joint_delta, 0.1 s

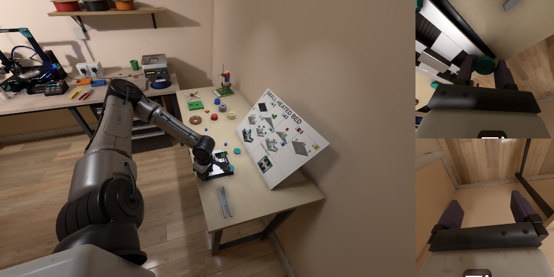R joints 69 38 -78 134 77 -101 92, 351 -121 937, 0 0 -100, -1 100 0, 94. L joints 24 96 -58 127 73 -60 164, 289 466 840, 0 0 -100, -80 -60 0, 44. Torso joints 388. Base. Head 73 45. Camera 184 78 1461, 21 68 -70, 96 -29 0

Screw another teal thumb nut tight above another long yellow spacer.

L500500500500500500499460 B500500500
